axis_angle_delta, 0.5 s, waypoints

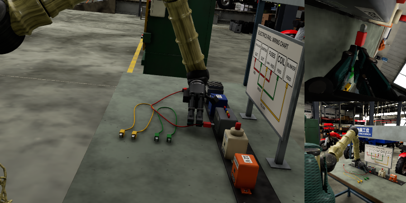R 356 -792 47, -86 -21 -47, -46 -7 88, 7. Camera -772 -1000 477, 90 30 -32, 34 -94 9

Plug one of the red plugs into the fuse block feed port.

position: 0.5 -1.1 -0.1; rotation: 0.87 0.50 0.05 0.5; gripper: 0.0
